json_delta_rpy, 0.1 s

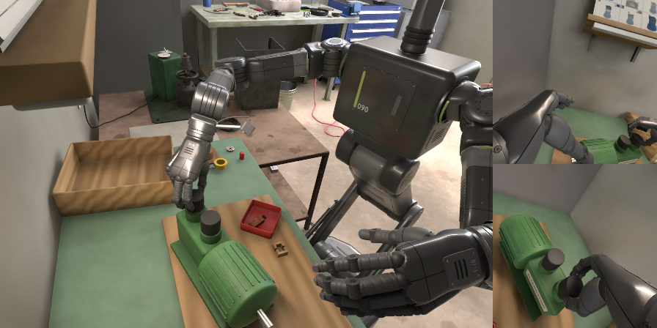R 602 -89 183, -1 0 -100, 89 46 -1, 36, tips 15 21 124, 24 73 125, 6 72 125, -10 43 56, -22 42 51. L 565 267 350, 20 -79 -58, -97 -11 -20, 96, tips 15 12 123, 21 -106 124, 4 -106 125, -13 -107 122, -28 -104 102. Base. Camera 831 371 670, -51 -62 -60, -80 60 6

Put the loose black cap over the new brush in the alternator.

{"right": {"position": {"x": -0.6, "y": 0.9, "z": -0.1}, "rotation": {"roll": 0.2, "pitch": 0.0, "yaw": -10.9}, "grip": 0.22}}
